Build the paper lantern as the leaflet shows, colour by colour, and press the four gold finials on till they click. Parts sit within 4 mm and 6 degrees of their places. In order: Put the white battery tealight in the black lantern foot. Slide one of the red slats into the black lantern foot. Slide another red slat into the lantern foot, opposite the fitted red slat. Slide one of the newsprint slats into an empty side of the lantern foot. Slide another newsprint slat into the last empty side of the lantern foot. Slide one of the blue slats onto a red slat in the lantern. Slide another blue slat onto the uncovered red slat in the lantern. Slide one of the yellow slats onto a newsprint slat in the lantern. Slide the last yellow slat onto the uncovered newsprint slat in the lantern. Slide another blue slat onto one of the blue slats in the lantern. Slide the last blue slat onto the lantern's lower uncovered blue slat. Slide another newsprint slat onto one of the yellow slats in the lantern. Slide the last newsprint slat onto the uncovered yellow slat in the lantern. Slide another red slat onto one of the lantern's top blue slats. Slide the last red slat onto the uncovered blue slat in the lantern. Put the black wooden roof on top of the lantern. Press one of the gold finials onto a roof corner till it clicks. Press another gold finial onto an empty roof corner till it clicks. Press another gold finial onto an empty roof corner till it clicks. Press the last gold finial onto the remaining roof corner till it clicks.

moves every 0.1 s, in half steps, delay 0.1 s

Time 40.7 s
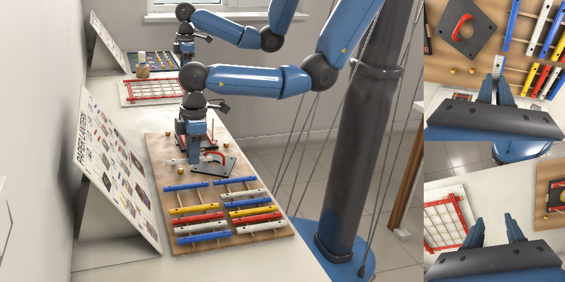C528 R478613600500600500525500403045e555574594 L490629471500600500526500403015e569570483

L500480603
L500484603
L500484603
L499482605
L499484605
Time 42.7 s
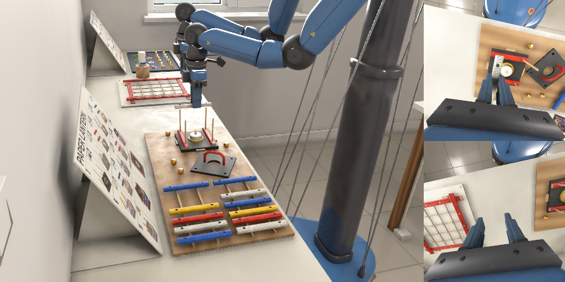C528 R477613600500600500525500403045e555574594 L489621544500600500526500403015e561564508

L499506502
L501512503
L501520503499500502500
L499528502
L500548500
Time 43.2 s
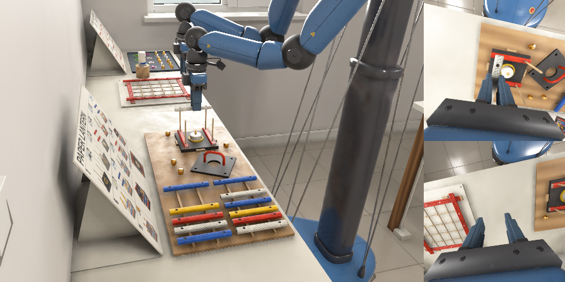C528 R477613600500600500525500403045e555574594 L489625544500600500526500403015e561564508

L500564500
L500568500
L500558500
L501540498
L501524498
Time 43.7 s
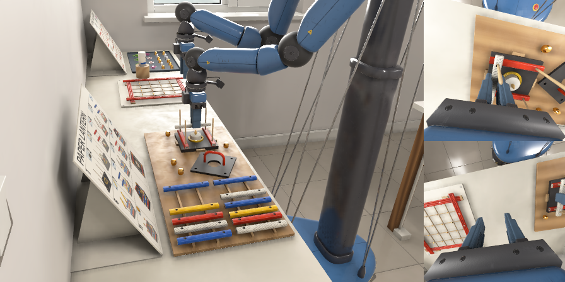C528 R477613600500600500525500403045e555574594 L489641544500600500526500403015e559563509

L500512500
hold
hold
L500500500500500500510
L503500499500500500507
hold
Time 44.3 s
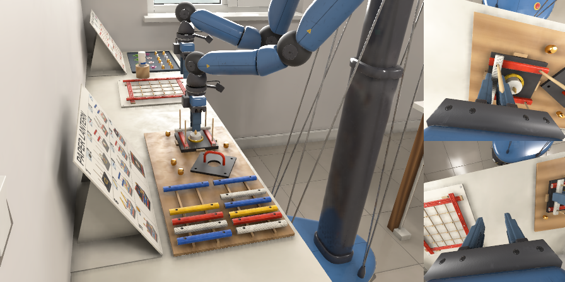C528 R478613600500600500525500403045e555574594 L489643544499600500526500403015e558562510

L500500500
L499496502
L500484500
L501466496
L504440489
